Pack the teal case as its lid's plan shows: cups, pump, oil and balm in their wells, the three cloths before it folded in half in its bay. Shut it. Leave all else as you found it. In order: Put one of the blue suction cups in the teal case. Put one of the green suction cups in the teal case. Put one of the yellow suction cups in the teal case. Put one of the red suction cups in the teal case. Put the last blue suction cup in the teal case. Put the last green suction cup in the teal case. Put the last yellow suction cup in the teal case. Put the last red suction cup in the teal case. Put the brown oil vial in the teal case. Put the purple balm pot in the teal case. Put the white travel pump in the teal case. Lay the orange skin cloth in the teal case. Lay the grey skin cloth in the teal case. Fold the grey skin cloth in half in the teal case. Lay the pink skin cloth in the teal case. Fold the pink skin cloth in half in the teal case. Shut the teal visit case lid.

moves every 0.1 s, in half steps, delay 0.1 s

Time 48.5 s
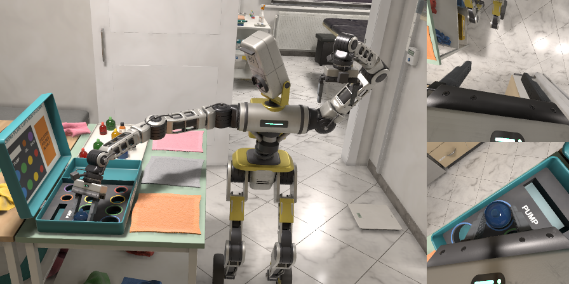C526 R395730557481583447406500535054e450677642 L618633616500600500600500499110e665612659

hold
hold
hold
hold
hold
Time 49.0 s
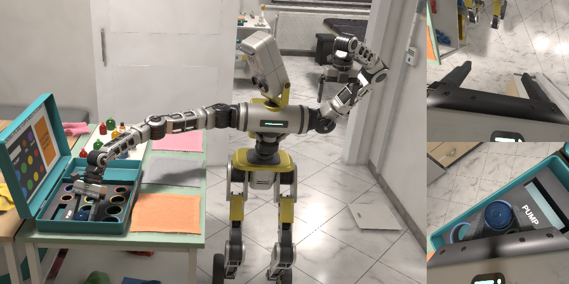C526 R395731557481583447406500535060e450677643 L617633616500600500600500499110e665612659

R500488500
R500476500
R500462500
R500452500
